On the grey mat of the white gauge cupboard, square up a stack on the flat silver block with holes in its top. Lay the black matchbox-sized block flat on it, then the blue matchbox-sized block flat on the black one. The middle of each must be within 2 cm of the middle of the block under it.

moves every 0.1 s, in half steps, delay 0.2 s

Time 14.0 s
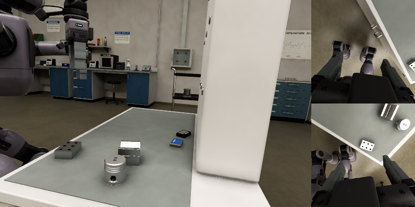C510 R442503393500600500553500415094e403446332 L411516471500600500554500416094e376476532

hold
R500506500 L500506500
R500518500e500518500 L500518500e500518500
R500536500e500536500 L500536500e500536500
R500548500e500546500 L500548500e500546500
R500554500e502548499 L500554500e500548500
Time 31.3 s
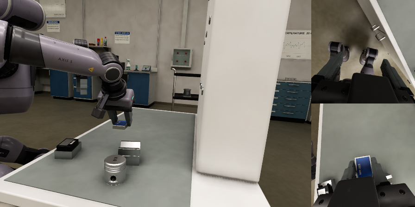C510 R471545395507582556599499489039e408484326 L411534471500600500554500416094e376493532

R396496464501488502500
R401498465501488502500
R414500468500490500500
R432500477500492500500
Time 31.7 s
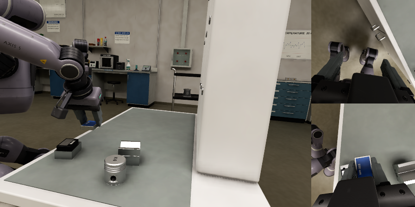C510 R449545388502582557600500497039e389473323 L411534471500600500554500416094e376493532

R456500484
R478502491
R494500496500498500500
hold
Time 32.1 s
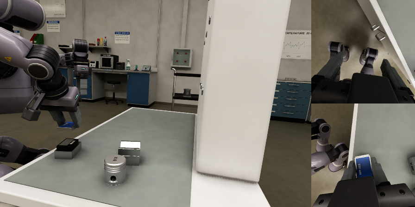C510 R438545384500582557600500500039e379471323 L411534471500600500554500416094e376493532

hold
R499514503
R498528505500502500500e517500502
R498536505
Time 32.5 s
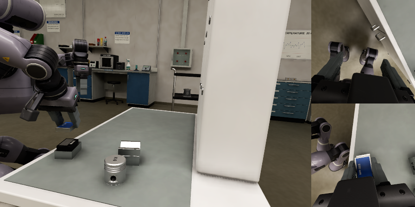C510 R438546384500582557600500501039e380471323 L411534471500600500554500416094e376493532

R499534503
R499530503
R500524500
R500516500
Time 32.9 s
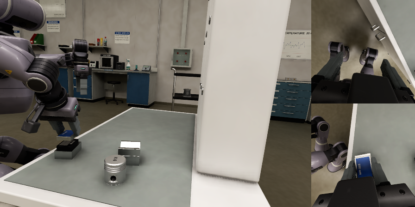C510 R438554385500582557600500500039e384472323 L411534471500600500554500416094e376493532

R500512500500500500525
hold
hold
hold
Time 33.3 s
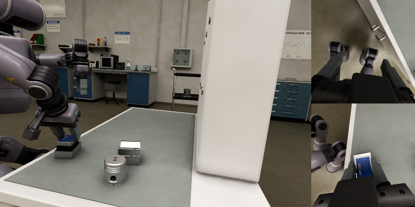C510 R438556385500582557600500501044e385473323 L411534471500600500554500416094e376493532

hold
hold
R499486498
R498470496500500500508
